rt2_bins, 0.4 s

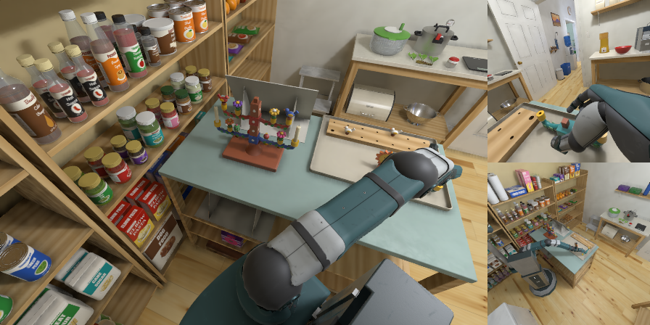R -46 -824 100, 44 -64 -63, -83 -56 0, 36, tips 15 12 124, 15 81 125, 7 44 74. Base. Head -40 49. Camera 0 122 776, 50 -43 -75, -64 -76 0

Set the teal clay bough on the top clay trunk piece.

0 116 115 118 124 125 124 159 128 128 128 128 128 128 128 128 128 128 128 128 128 128
